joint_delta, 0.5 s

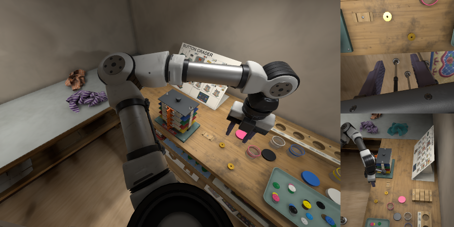R joints -39 110 73 128 65 91 -69, 540 -174 206, 1 1 -100, -39 -92 -1, 46. Torso joints 603. Base. Head 10 47. Camera 248 13 594, 67 11 -73, 17 -99 0

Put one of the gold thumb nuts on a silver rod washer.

R587481653552612380011500 B500500500 E501500
